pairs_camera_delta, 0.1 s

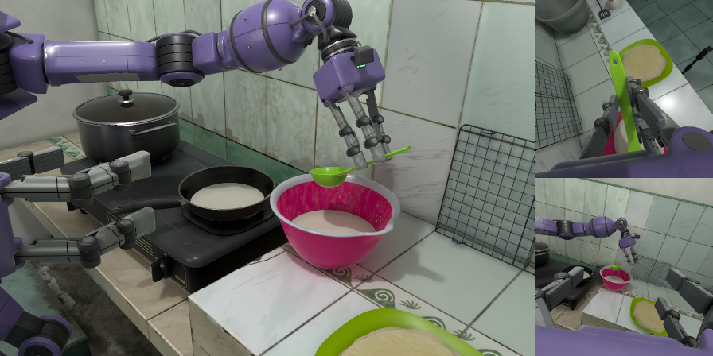R -161 -6 454, 60 -29 75, 80 25 -54, 128. L 179 -43 773, 32 94 -8, -88 26 -40, 20. Camera 1313, 0 -90 -45

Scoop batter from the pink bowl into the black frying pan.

R: position x=+0 y=+0 z=+0 | L: position x=+0 y=+1 z=+1 rotation rx=+0.1 ry=+0.0 rz=+0.1 grip=-20
